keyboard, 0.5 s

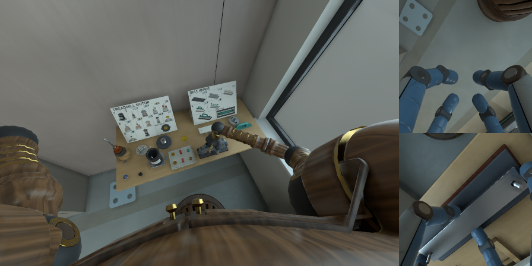R 108 947 446, -2 100 0, -31 -1 95, 32, tips 0 -25 179, 115 0 177, 0 27 179, -116 0 177. L -575 625 -218, 0 100 0, 98 0 18, 40, tips 0 30 179, 30 0 179, 0 -29 179, -30 0 179. Base. Head -10 58. Camera 1799, 0 85 53, 100 0 0

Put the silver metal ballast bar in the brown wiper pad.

R> f1 z5 thumb 0 -18 7 middle 0 23 11
